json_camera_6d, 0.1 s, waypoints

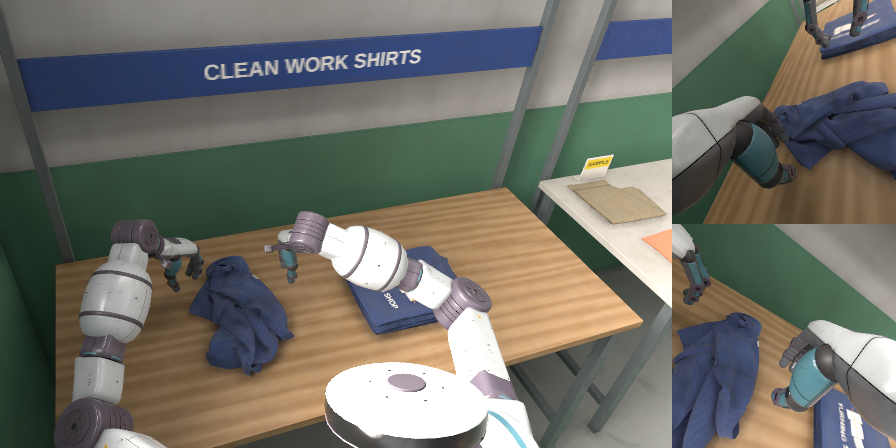R -130 126 1556, -7 79 62, -26 -61 75, 41, tips 22 27 153, 30 88 155, 6 89 154. L -420 153 1557, -8 78 62, -53 50 -69, 43, tips 22 -26 153, 30 -90 154, 6 -90 154. Base. Camera 1262, 8 -78 -62
{"right": {"position": [-0.130, 0.126, 1.556], "rotation": [-0.963, 0.104, -0.247, -0.258, -0.611, 0.749], "gripper": 0.041, "thumb": [0.022, 0.027, 0.153], "index": [0.030, 0.088, 0.155], "middle": [0.006, 0.089, 0.154]}, "left": {"position": [-0.420, 0.153, 1.557], "rotation": [0.843, 0.385, -0.376, -0.533, 0.496, -0.686], "gripper": 0.043, "thumb": [0.022, -0.026, 0.153], "index": [0.030, -0.090, 0.154], "middle": [0.006, -0.090, 0.154]}, "base": [0.000, 0.000, 0.000]}

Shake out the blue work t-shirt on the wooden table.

{"right": {"position": [-0.159, 0.161, 1.548], "rotation": [-0.997, -0.057, -0.048, -0.003, -0.613, 0.790], "gripper": 0.043, "thumb": [0.021, 0.026, 0.153], "index": [0.030, 0.090, 0.154], "middle": [0.005, 0.089, 0.154]}, "left": {"position": [-0.410, 0.179, 1.583], "rotation": [0.831, 0.395, -0.392, -0.551, 0.487, -0.678], "gripper": 0.043, "thumb": [0.022, -0.026, 0.153], "index": [0.030, -0.090, 0.155], "middle": [0.006, -0.090, 0.154]}, "base": [0.000, 0.000, 0.000]}
